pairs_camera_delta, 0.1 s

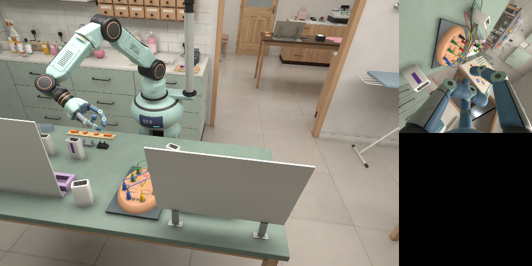R -396 -23 985, 76 64 9, 56 -59 -58, 26, tips 0 28 102, 15 9 147, -15 9 147. Base. Camera 755, 4 -84 -54

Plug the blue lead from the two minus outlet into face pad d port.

position x=-10 y=-9 z=-2 rotation rx=+0.3 ry=-0.3 rz=-0.3 index index_x=+0 index_y=+0 index_z=+0 middle middle_x=+0 middle_y=+0 middle_z=+0 | base forward=+0 left=+0 turn_left=+0.0
